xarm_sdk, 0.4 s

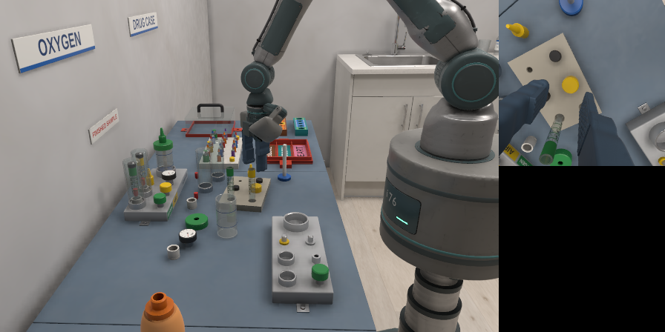R 449 -233 103, -2 1 -100, -38 93 1, 44. Base. Camera 722 763 549, -22 -89 -40, -97 24 -2
arm.set_servo_cartesian([448.6, -233.2, 103.4, 179.3, -0.6, -157.8])
arm.set_gripper_position(420)
base.move(0.0, 0.0, 0.0)

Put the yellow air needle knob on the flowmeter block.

arm.set_servo_cartesian([447.7, -235.7, 61.6, 179.6, -0.6, -156.5])
base.move(0.1, -0.3, 0.0)
